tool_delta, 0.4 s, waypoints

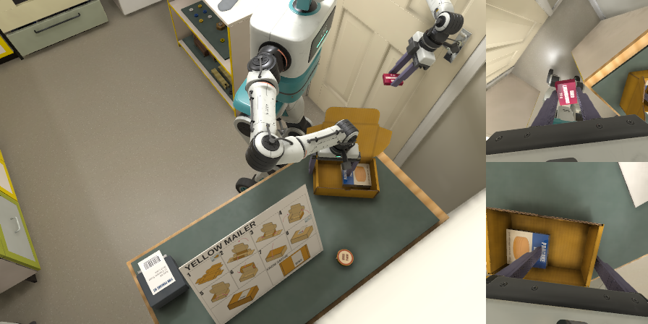R 291 1115 577, 1 100 0, -100 1 8, 127. L 546 968 896, -31 95 2, -7 0 -100, 46. Base. Camera 1961, -2 87 49, 100 3 0

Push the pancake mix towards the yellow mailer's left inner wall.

R501505503498499500479 L501500500500500500497 B500500500
